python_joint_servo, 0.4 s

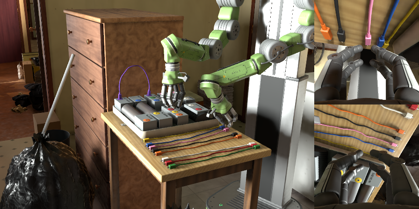R joints -5 5 45 55 54 -134 56, 551 -140 170, 0 6 -100, 100 -1 0, 14, tips 19 -15 147, 18 15 147, -18 14 147, -18 -15 146. L joints -36 -6 64 13 60 -127 162, 284 -29 50, -55 8 -83, -13 -99 0, 17, tips 19 16 147, 18 -16 147, -18 -16 146, -18 16 147. Torso joints 812. Base. Camera 1609 809 636, -67 -67 -31, -70 71 0
right.servo_j([-0.090, 0.092, 0.793, 0.968, 0.935, -2.342, 0.982])
right.gripper.move(0.014)
right.move_thumb(0.019, -0.015, 0.147)
right.move_index(0.018, 0.015, 0.147)
right.move_middle(-0.018, 0.014, 0.147)
right.move_ring(-0.018, -0.015, 0.146)
left.servo_j([-0.623, -0.108, 1.116, 0.234, 1.054, -2.212, 2.827])
left.gripper.move(0.017)
left.move_thumb(0.019, 0.016, 0.147)
left.move_index(0.018, -0.016, 0.147)
left.move_middle(-0.018, -0.016, 0.146)
left.move_ring(-0.018, 0.016, 0.147)
torso.move(0.812)
base.move(0.000, 0.000, 0.000)

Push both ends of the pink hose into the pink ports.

right.servo_j([-0.091, 0.089, 0.793, 0.969, 0.931, -2.336, 0.978])
right.move_middle(-0.018, 0.015, 0.147)
right.move_ring(-0.018, -0.015, 0.147)
left.servo_j([-0.617, 0.040, 0.925, 0.199, 1.023, -2.154, 2.756])
left.move_index(0.018, -0.017, 0.146)
